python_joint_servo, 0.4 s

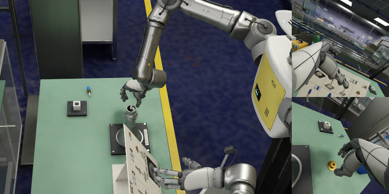R joints 92 52 -126 103 -129 60 -44, 577 -322 66, 0 0 -100, 71 -71 0, 51, tips 13 17 134, 26 84 136, 7 84 135, -11 44 71. L joints 7 47 23 130 -119 63 -108, 535 277 395, 46 -77 -44, -88 -46 -12, 104, tips 9 10 133, 25 -112 135, 6 -113 135, -11 -113 131. Torso joints 787. Base. Camera 818 1113 1595, -15 -68 -72, -99 14 7
right.servo_j([1.614, 0.912, -2.207, 1.799, -2.246, 1.055, -0.773])
right.gripper.move(0.051)
right.move_thumb(0.013, 0.017, 0.134)
right.move_index(0.026, 0.084, 0.136)
right.move_middle(0.007, 0.084, 0.135)
right.move_ring(-0.011, 0.044, 0.071)
left.servo_j([0.119, 0.828, 0.396, 2.276, -2.069, 1.103, -1.879])
left.gripper.move(0.104)
left.move_thumb(0.009, 0.010, 0.133)
left.move_index(0.025, -0.112, 0.135)
left.move_middle(0.006, -0.113, 0.135)
left.move_ring(-0.011, -0.113, 0.131)
torso.move(0.787)
base.move(0.000, 0.000, 0.000)

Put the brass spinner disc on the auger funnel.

right.servo_j([1.537, 0.867, -2.199, 1.738, -2.297, 1.037, -0.746])
right.gripper.move(0.038)
right.move_thumb(0.013, 0.023, 0.134)
right.move_index(0.026, 0.079, 0.135)
right.move_middle(0.007, 0.079, 0.135)
right.move_ring(-0.011, 0.043, 0.071)
